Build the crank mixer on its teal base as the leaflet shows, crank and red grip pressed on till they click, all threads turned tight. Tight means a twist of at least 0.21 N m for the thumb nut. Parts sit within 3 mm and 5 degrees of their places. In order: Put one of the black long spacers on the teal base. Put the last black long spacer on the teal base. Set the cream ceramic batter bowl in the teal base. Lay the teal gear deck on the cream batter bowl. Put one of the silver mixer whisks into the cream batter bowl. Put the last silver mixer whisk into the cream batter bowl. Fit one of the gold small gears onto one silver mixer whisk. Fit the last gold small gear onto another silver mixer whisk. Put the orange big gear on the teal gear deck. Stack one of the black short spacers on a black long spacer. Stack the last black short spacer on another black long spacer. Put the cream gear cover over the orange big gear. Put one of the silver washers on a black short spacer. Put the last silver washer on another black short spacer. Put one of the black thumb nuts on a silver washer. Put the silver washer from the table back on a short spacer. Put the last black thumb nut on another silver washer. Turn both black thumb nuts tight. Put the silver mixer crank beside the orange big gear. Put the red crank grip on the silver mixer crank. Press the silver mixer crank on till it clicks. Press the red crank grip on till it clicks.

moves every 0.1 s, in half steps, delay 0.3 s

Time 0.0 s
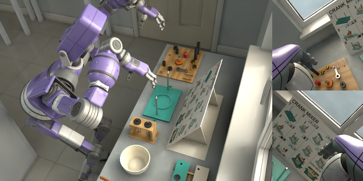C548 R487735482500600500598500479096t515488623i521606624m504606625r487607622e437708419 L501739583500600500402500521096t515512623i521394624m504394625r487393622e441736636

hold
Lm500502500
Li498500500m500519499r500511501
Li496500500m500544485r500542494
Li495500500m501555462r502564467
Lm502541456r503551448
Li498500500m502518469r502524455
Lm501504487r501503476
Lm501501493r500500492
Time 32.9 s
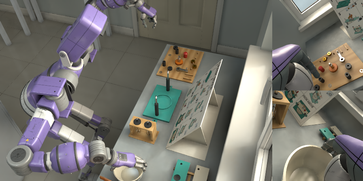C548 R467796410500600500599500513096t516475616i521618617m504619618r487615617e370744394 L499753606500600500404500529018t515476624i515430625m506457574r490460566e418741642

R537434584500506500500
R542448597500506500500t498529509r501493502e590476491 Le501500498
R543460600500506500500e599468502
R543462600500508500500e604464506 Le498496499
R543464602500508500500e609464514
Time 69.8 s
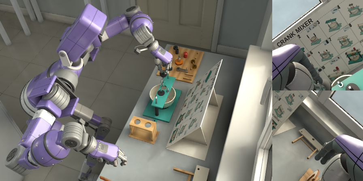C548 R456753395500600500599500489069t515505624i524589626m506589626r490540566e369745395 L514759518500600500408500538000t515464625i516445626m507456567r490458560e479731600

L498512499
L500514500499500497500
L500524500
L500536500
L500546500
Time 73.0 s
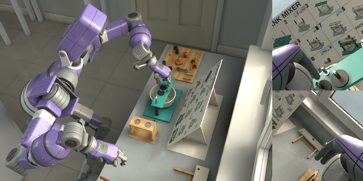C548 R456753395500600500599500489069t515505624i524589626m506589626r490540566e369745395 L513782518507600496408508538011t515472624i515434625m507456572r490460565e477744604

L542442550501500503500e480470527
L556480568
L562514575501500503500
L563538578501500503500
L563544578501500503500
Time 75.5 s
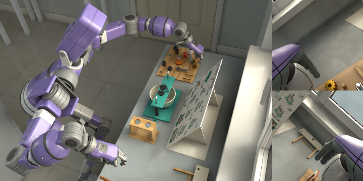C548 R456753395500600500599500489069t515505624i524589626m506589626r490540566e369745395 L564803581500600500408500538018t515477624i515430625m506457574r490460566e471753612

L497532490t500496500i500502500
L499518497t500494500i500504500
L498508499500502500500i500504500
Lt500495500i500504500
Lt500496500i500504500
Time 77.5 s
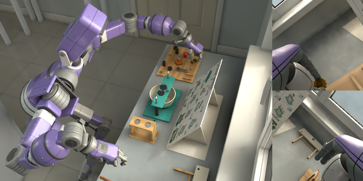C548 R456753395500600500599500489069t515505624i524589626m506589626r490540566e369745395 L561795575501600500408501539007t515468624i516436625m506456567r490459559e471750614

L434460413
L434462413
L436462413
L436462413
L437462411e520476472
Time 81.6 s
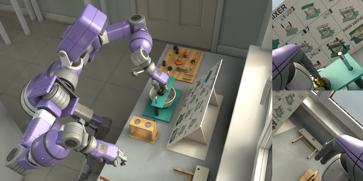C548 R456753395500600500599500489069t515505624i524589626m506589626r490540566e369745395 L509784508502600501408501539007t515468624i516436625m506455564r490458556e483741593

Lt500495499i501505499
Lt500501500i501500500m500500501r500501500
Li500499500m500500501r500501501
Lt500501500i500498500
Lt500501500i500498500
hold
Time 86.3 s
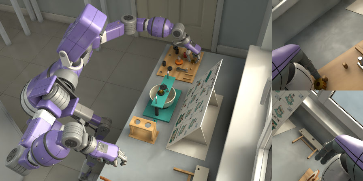C548 R456753395500600500599500489069t515505624i524589626m506589626r490540566e369745395 L562811589500600500408500538011t515472624i515435626m506457574r490460566e468756615

Lt501493498i501508497m500500498r500499499
Lt502487496i502512495m500500497r500500497
Lt502486496i502513496m500500497
L500496500t501485496i502513496m500500497r500500497
L500476500t501486496m500500497r500500497e501484503
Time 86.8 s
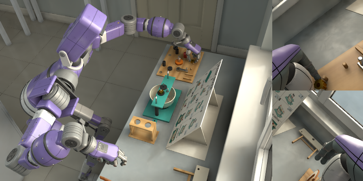C548 R456753395500600500599500489069t515505624i524589626m506589626r490540566e369745395 L562811589500600500408500538009t515472624i515439625m506456573r490460565e468756615

L499450497m500500497e497472507
L489424485m500500497r500500497
L479414468500498500500
L466418447500494500500m500500497r500499497
L453436429500492500500
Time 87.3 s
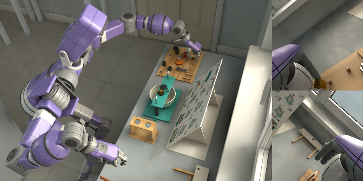C548 R456753395500600500599500489069t515505624i524589626m506589626r490540566e369745395 L562804588500600500408500538008t515471624i515439625m507456568r490460560e468753616

L446450420499492502500m500500497r500499498
L445456417499492502500
L444454414499490502500e503478497
L446454415500490500500m500499499r500499499
L445456417500492500500
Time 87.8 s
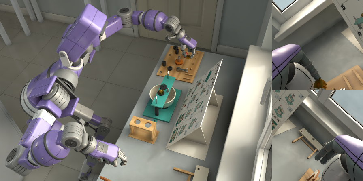C548 R456753395500600500599500489069t515505624i524589626m506589626r490540566e369745395 L551786572500600500406500533008t515471624i515439625m507456564r490459557e465746620

L444454414499492502500
L445456417499490502500
L444454414499490502500
L444454414500492500500e532466455
L446456415500492500500
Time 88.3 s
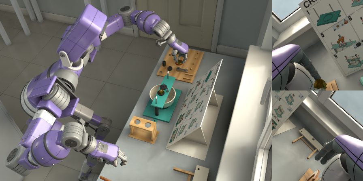C548 R456753395500600500599500489069t515505624i524589626m506589626r490540566e369745395 L537774550500600500403500525009t515471624i515439625m507455563r490458556e468742617

L444460414500490500500
L445472417499490502500
L458512433499494502500
L468552450500496500500
L483568473e510524487
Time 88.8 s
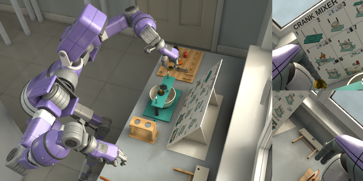C548 R456753395500600500599500488069t515505624i524589626m506589626r490540566e369745395 L522763528501600500401500516009t515471624i515439625m507455563r490458556e477734604

L492556493e502518501
L498532499499500502500
hold
L500500500
hold
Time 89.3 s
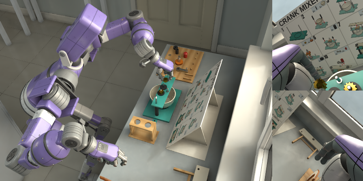C548 R456753395500600500599500489069t515505624i524589626m506589626r490540566e369745395 L516775519500600500401500513009t515471624i515439625m507455563r490458556e481736597

hold
L496500498
L493502497503500499500
L490502494
L490502494
L489502495502500501500
L491504496
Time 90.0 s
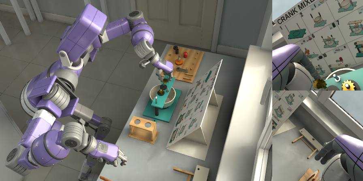C548 R456753395500600500599500489069t515505624i524589626m506589626r490540566e369745395 L515775519500600501401500513009t515471624i515439625m507455563r490458556e481737596

L496508498
L500512500
L500512500
L500512500
L500512500
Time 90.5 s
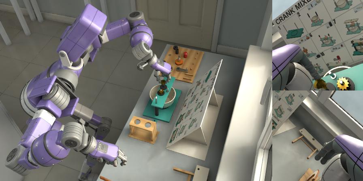C548 R456753395500600500599500489069t515505624i524589626m506589626r490540566e369745395 L513776517500600502401500513009t515471624i515439625m507455563r490458556e482737595

L500512500
L500512500
L500512500
L500512500
L500510500
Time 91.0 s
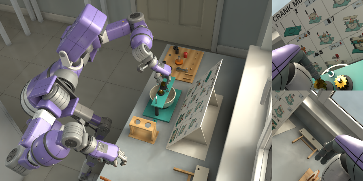C548 R456753395500600500599500489069t515505624i524589626m506589626r490540566e369745395 L513779517500600502401500513009t515471624i515439625m507455563r490458556e482739595

L500510500
L500512500
hold
hold
L500500500
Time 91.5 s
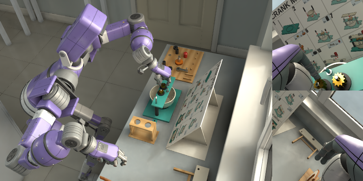C548 R456753395500600500599500489069t515505624i524589626m506589626r490540566e369745395 L513783517500600502401500513009t515471624i515439625m507455563r490458556e482741595

hold
Lt502488497i502511497r500499500
Lt501495499i501505499
Lt500501500i500499500r500501500
Lr500501500
Lt500502500i500498500
Lt500502500i500498500
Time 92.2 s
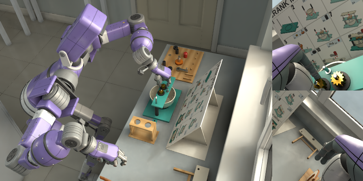C548 R456753395500600500599500489069t515505624i524589626m506589626r490540566e369745395 L513784517500600502401500513009t515471624i516438626m507455563r490457556e482741595

Lt500503500i500497500
Lm500500501r500500501
Lt500501500i500497500m500501505r500501505
Lm500502507r500502507
Li500497500m500501507r500502506
L500480500t500503501i499496500m500502504r500501505
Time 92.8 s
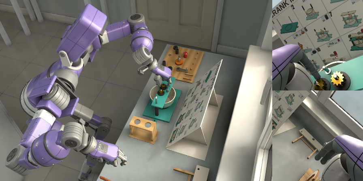C548 R456753395500600500599500489069t515505624i524589626m506589626r490540566e369745395 L513784517500600502401500513015t515475624i516434626m507455563r490458556e482741595

L499456502t500499501i499501500m499500505r500500504
L505432515t500497500i500505499m499499503e493466512
L512420533t500497500i500502500e486460524
L524440562i500501500m500499501e474474548
L532480585500500500500e462500571
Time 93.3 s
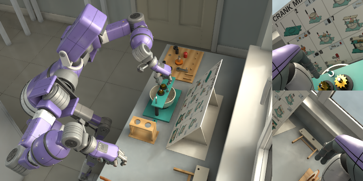C548 R456753395500600500599500489069t515505624i524589626m506589626r490540566e369745395 L513778518500600502401500513017t515476625i515431626m506458573r490460565e482740595

L538508598
L538520602
L538524602
L538526602498500499500
L538524598
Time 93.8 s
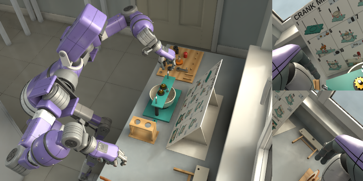C548 R456753395500600500599500489069t515505624i524589626m506589626r490540566e369745395 L520770537500600502401500513014t515474625i515433626m506456574r490460566e474736608

L539524600e451506547
L537524599
L537524599
L538526602
L538524598
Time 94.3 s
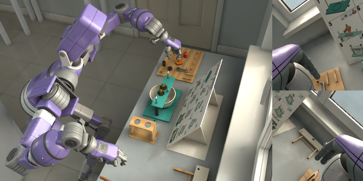C548 R456753395500600500599500489069t515505624i524589626m506589626r490540566e369745395 L530776563500600501401500514014t515474625i515433626m506456574r490460566e461741624

L534536592
L530552579498500499500
L519556549
L508552523
L501534503
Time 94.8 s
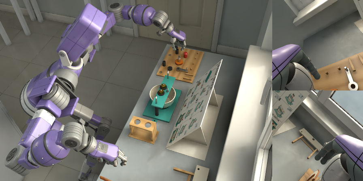C548 R456753395500600500599500489069t515505624i524589626m506589626r490540566e369745395 L539784588500600500401500514014t515474625i515433626m506456574r490460566e452744630

L500516500
hold
L500500500
L499500497
L497512490
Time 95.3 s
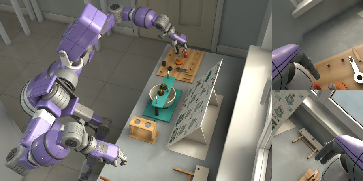C548 R456753395500600500599500489069t515505624i524589626m506589626r490540566e369745395 L541793593500600500401500514014t515474625i515433626m506456574r490460566e450746631

L498528484
L498538484
L497540490
L500536496
L500532500t500497500i500502500
L500520500t500494500i500506500
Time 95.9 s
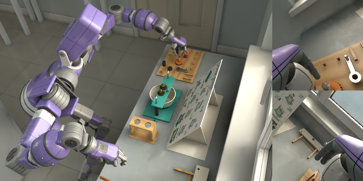C548 R456753395500600500599500489069t515505624i524589626m506589626r490540566e369745395 L541798591500600500401500514014t515474625i515433626m506456574r490460566e451747631

L500508500
Lt500494500i501506500
Lt500494500i501506500
Lt500496499i500504499
Lt501490496i501510496m500500498r500500498
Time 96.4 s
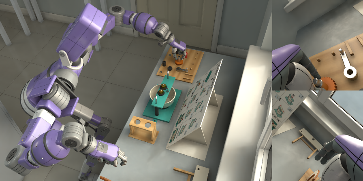C548 R456753395500600500599500489069t515505624i524589626m506589626r490540566e369745395 L541805590500600500401500514007t515469625i515437626m506456574r490460566e451749631

Lt501484494i502516494m500500497r500500497
Lt502482494i503517494
L500500500t502482494i503517494m500500497r500500497
Lm500500497r500500497
L500498500m500500497
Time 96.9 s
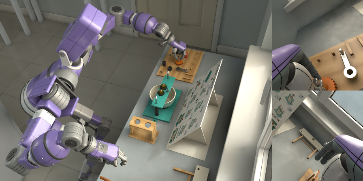C548 R456753395500600500599500489069t515505624i524589626m506589626r490540566e369745395 L541805590500600500401500514004t515467624i516440625m506456573r490460564e451749631

L500478500m500500497r500500497
L500452500e502482501
L500420496m500500497r500499497e502474501
L497398490
L495392476500502500500m500500497r500499498
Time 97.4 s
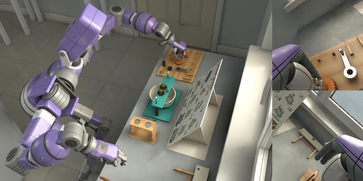C548 R456753395500600500599500489069t515505624i524589626m506589626r490540566e369745395 L541803590500600500401500514004t515467624i516440625m506456568r490460560e451749631

L490394457500506500500
L486414434502506501500m500499497r500499499
L483426415502508501500
L480446401500510500500e541478467
L478462396499510502500e540476467
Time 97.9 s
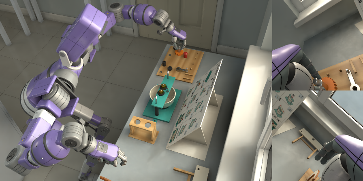C548 R456753395500600500599500488069t515505624i524589626m506589626r490540566e369745395 L540779585500600500401501515004t515467624i516440625m507456565r490459557e453743630

L476468391499510502500
L476470389500510500500
L476470389500510500500
L477472393500510500500
L476470391500512500500e543474438
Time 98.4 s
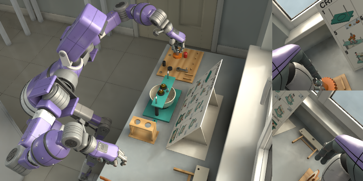C548 R456753395500600500599500489069t515505624i524589626m506589626r490540566e369745395 L534765560500600500403500523004t515467624i516440625m507455563r490458556e463737621

L477470393498510499500
L476472389498510499500
L476480391500510500500
L480516407500510500500t504483494r499499499
L484556429e520512456
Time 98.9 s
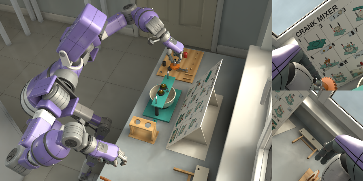C548 R456753395500600500599500489069t515505624i524589626m506589626r490540566e369745395 L528757532500600500405500532004t515467624i516440625m507455562r490458556e475732605

L492574462499504502500
L496562488
L500540500
L499516502498500499500
hold
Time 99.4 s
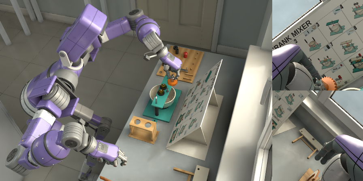C548 R456753395500600500599500489069t515505624i524589626m506589626r490540566e369745395 L524764510500600500408500538004t516467624i516440625m507455562r489457555e482732591

hold
hold
L497500501
L491502501501500498500
L489502500
L489502500
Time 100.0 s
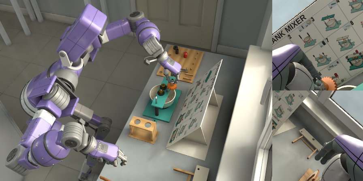C548 R456753395500600500599500489069t515505624i524589626m506589626r490540566e369745395 L524769510500600500408500539004t516467624i516440625m507455562r489457555e483735592

L489502500
L487502501501500498500t501483494
L487502501
L487502499
L489500500
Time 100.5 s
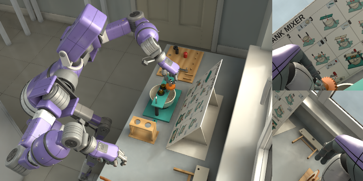C548 R456753395500600500599500489069t515505624i524589626m506589626r490540566e369745395 L521770510501600500408501539004t516467624i516440625m507455562r489457555e482736593

L489502500499500497500
L493506501
L497512501500500500500
L500512500
L501512498
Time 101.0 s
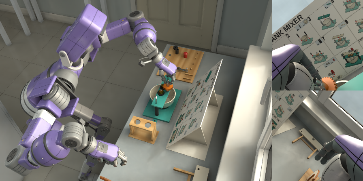C548 R456753395500600500599500489069t515505624i524589626m506589626r490540566e369745395 L518770510503600500408502539004t515467624i516440625m507455562r489457555e482736594

L501512498
L500512500
L500510500
L500510500
L500512500
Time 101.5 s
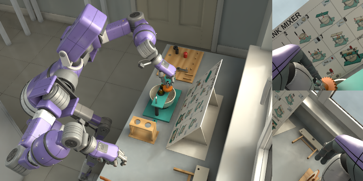C548 R456753395500600500599500489069t515505624i524589626m506589626r490540566e369745395 L518774510503600500408502539004t515467624i516440625m507455562r489457555e482737594

L500512500
L500512500
L500510500
hold
hold
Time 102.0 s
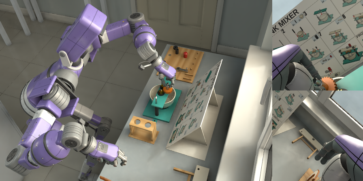C548 R456753395500600500599500489069t515505624i524589626m506589626r490540566e369745395 L518777510503600500408502539004t515467624i516440625m507455562r489457555e482739595

Lt502486496i502514495
Lt501495499i501505499
Lt500501500i500499500
Lt500501500i500499500
Lt500502500i500499500
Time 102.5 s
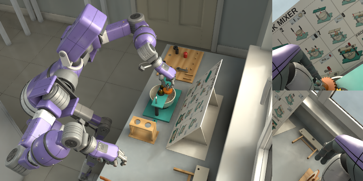C548 R456753395500600500599500489069t515505624i524589626m506589626r490540566e369745395 L518778510503600500408502539005t515467624i516440625m507455562r489457555e482740595

Lt500502500i500498500
Lt500503500i499497500
hold
Lm500500502r500502504
Lm500501507r500501505
L500498500t500501500m500501505r501501505
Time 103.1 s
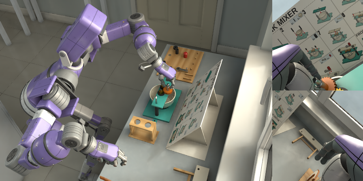C548 R456753395500600500599500489069t515505624i524589626m506589626r490540566e369745395 L518778510503600500408502539011t515471625i515436626m507455562r489457555e482740595

L500476500t500503500i500497500m500501507r501501506e499480497
L501450503m500500505
L500432526m500500505r500501504
L501436555
L501460587
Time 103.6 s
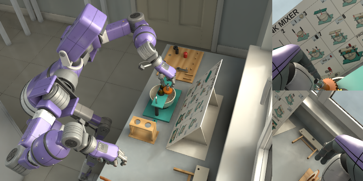C548 R456753395500600500599500489069t515505624i524589626m506589626r490540566e369745395 L518774510503600500408503539014t515473624i515433626m507456570r490459563e482739595

L502494605m500500501r500500501
L503514614501500503500e441514592
L502518616
L502516616
L502516617499500502500
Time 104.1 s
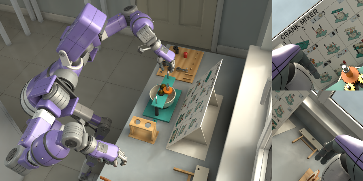C548 R456753395500600500599500489069t515505624i524589626m506589626r490540566e369745395 L518765530503600500408503539015t515474624i515431626m507456574r490460566e475735608

L502518617
L502518616
L503520614501498503500
L503524614
L502542600
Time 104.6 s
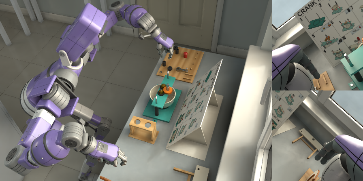C548 R456753395500600500599500489069t515505624i524589626m506589626r490540566e369745395 L518770560501600500408501539016t515474624i515431626m507456574r490460566e455740628

L502564590
L501588561
L502602538
L501590513
L498570504
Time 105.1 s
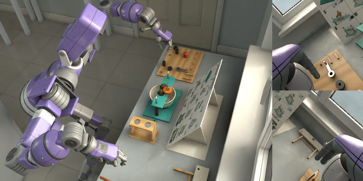C548 R456753395500600500599500489069t515505624i524589626m506589626r490540566e369745395 L519781586500600500408500538016t515474624i515431626m507456574r490460566e437742638

L498538499
hold
hold
hold
L496518490
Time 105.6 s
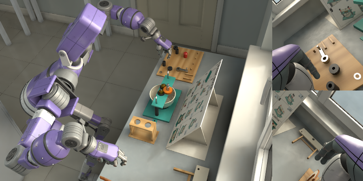C548 R456753395500600500599500489069t515505624i524589626m506589626r490540566e369745395 L519799589500600500408500538016t515474624i515431626m507456574r490460566e434744639

L492536482
L493542484
L499534493t500497500i500505500
L499522497500502500500t500495500i500507500
Lt500495500i501507500
